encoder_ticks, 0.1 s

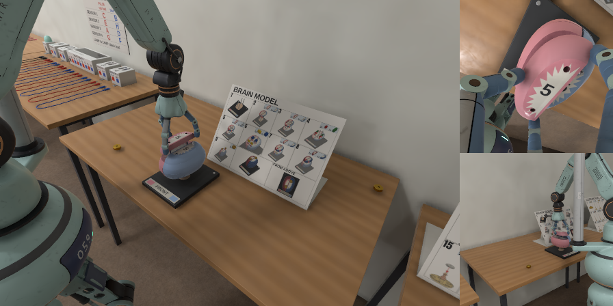R joints -46 27 118 -8 33 99, 298 309 161, 1 -1 -100, 68 -73 1, 98, tips 0 -24 146, 65 34 148, -65 34 147. Torso joints 311. Base. Camera 356 -395 598, 14 80 -58, 99 -15 4
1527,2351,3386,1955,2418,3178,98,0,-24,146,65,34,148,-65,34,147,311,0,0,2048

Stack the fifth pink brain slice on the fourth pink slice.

1527,2358,3387,1953,2410,3180,83,0,-12,141,62,25,149,-62,25,149,311,0,0,2048
